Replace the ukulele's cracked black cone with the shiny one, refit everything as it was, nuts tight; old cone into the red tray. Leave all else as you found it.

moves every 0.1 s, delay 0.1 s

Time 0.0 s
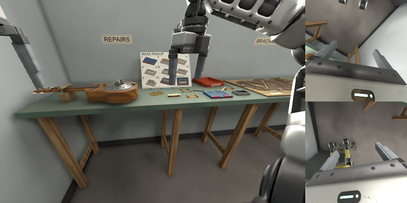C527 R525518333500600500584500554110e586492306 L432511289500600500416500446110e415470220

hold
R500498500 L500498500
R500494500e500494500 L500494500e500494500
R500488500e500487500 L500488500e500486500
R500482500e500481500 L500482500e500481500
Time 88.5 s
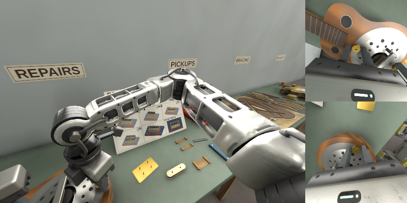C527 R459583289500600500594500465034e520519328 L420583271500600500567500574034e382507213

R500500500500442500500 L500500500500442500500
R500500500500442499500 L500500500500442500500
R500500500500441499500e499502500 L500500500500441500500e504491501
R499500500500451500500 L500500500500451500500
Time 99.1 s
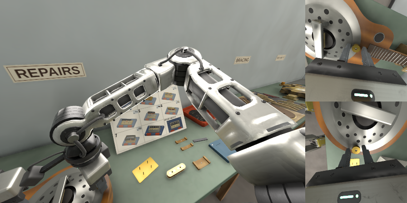C527 R459583289500600500419500558034e519506324 L420583271500600500416500446034e379516212

R500500500500449500500 L500500500500449500500e501496500
R500500500500444500500 L500500500500443500500
R501500500500442500500 L500500500500442500500
R500500500500441500500 L500500500500442500500e501494500
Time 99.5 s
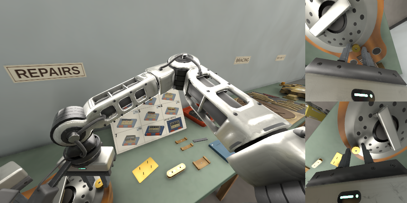C527 R459583289500600500401500488034e519510326 L420583271500600500474500403034e379514212

R500500500500441500500 L500500500500441500500
R500500500500442500500 L500500500500441500500
R500500501500442500500 L500500500500442500500e502494500
R500500500500442500500e500505501 L499500500500442500500
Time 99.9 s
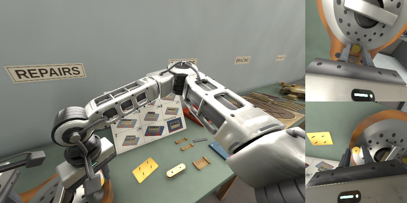C527 R460583289500600500447500415034e519514327 L420583271500600500559500419034e380513213

R500500500500442500500 L500500500500442500500
R500500500500441500500 L500500500500442500500
R500500500500441500500 L500500500500442500500e502494500
R500500500500442500500 L500500500500441501500
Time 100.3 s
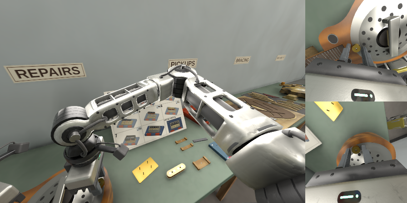C527 R459583290500600500532500405034e520517328 L420583271500600500600500494034e381511213

R500500500500442500500 L501500500500441501500
R500500500500442500500e500503501 L500500500500442500500e502494500
R500500500500442500500 L500500500500442500500
R500500500500442500500 L500500500500442500500
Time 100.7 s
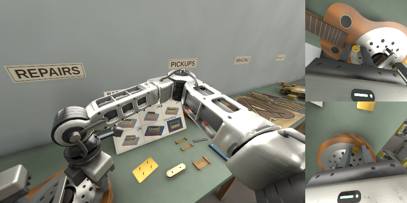C527 R459583289500600500594500465034e520520328 L420583271500600500568500574034e382508213

R500501500500441500500 L500500500500442500500e503492500
R500500500500441500500 L500500500500441500500
R500500500500442500500 L500500500500441500500
R500500500500451500500 L500500500500451500500
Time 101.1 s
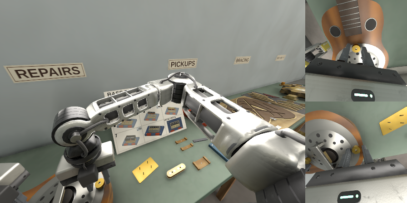C527 R459583289500600500586500551034e520522329 L420583271500600500485500599034e383505213

R500500500500468500500 L500500500500468500500e503494501
R500500500500484500466 L500500500500484500466
R500500500500494500500 L500500500500494500500
hold
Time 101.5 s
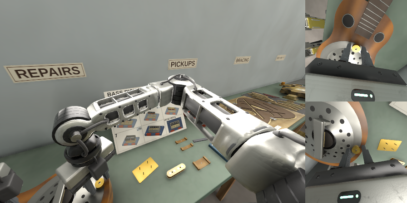C527 R459583289499600500549500587024e520524329 L420583271500600500437500578024e384503213

L500500500
R500500500500510499500e499495499 L500500500500510500500
R500500500500527499500 L500500500500527500500
R500500500500542500500 L500500500500542500500
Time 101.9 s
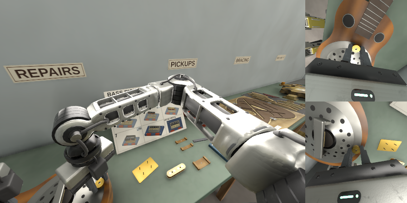C527 R459583289500600500553500585024e520523329 L420583271500600500441500581023e384503213

R500500500500552500500 L500500500500552500500e497505499
R500500500500556499500 L500500500500557500500
R500500500500558499500 L500500500500558500500
R500500500500559500500 L500500500500558500500e498506500
